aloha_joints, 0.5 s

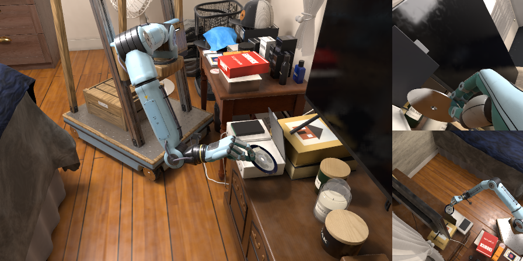R joints 61 69 25 89 -82 -76 18, 925 -370 132, 83 38 -40, 36 17 92, 0, tips 15 40 124, 24 52 125, 6 53 125, -10 42 56, -22 42 51. Torso joints 267. Camera 1222 -1065 778, -48 65 -59, 81 59 0
[1.072, 1.207, 0.435, 1.551, -1.426, -1.330, 0.320, 0.00, 0.015, 0.040, 0.124, 0.024, 0.052, 0.125, 0.006, 0.053, 0.125, -0.010, 0.042, 0.056, -0.022, 0.042, 0.051, 0.267]

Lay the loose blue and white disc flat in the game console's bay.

[1.063, 1.160, 0.403, 1.672, -1.592, -1.432, 0.332, 0.00, 0.017, 0.052, 0.120, 0.022, 0.046, 0.123, 0.005, 0.046, 0.122, -0.010, 0.042, 0.057, -0.022, 0.042, 0.051, 0.267]
